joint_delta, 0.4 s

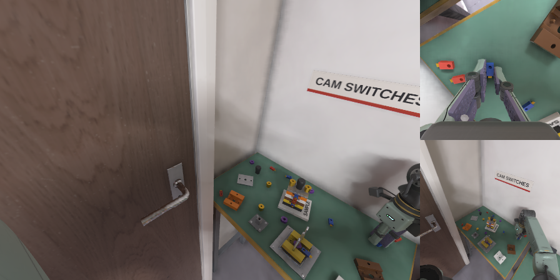R joints 70 101 -93 91 -79 87 -27, 729 -229 21, 0 0 -100, -73 68 0, 12. Torso joints 618. Base. Camera 231 48 548, 70 46 -55, 54 -84 0

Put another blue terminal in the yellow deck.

R501504504504504503503496 B500500500
